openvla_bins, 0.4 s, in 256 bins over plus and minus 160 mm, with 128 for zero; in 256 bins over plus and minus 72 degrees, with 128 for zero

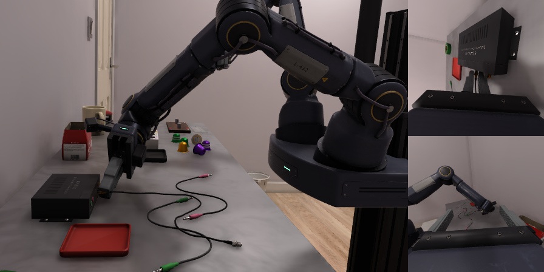R -13 -214 1066, -27 23 -93, -96 -11 25, 110. L -181 98 704, -17 69 -71, -13 70 71, 10. Camera 1058, 6 -98 -18

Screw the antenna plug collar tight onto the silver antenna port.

128 128 128 128 128 128 255 128 128 127 142 128 130 52
